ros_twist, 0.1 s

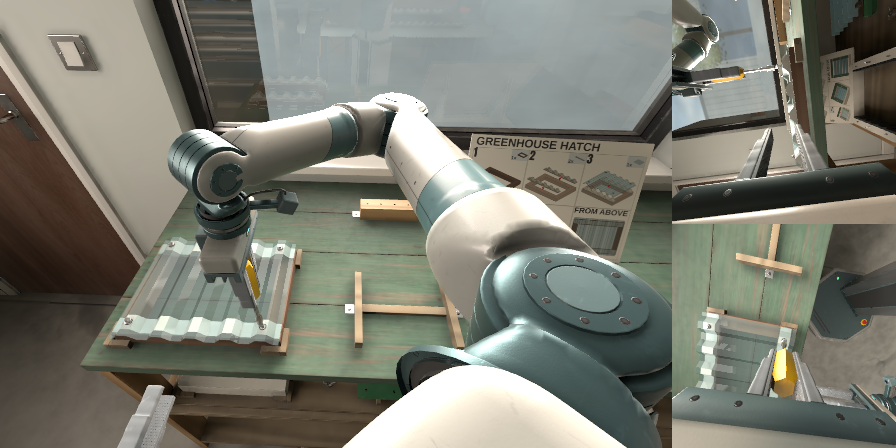R 434 -171 177, 0 1 -100, -71 70 0, 28. L 440 29 68, 67 -74 1, 0 0 -100, 40. Base. Head -45 44. Camera 112 -58 641, 51 -51 -70, -71 -71 0

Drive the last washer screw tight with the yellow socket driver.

right_twist: {linear: {x: 0.000, y: 0.000, z: 0.000}, angular: {x: -0.02, y: -0.01, z: 2.10}}
right_gripper: {position: 0.000}
left_twist: {linear: {x: 0.000, y: 0.000, z: 0.000}, angular: {x: 0.00, y: 0.00, z: 0.00}}
left_gripper: {position: 0.040}
cmd_vel: {linear: {x: 0.000, y: 0.000}, angular: {z: 0.00}}
head: {pan: 0.00, tilt: 0.00}
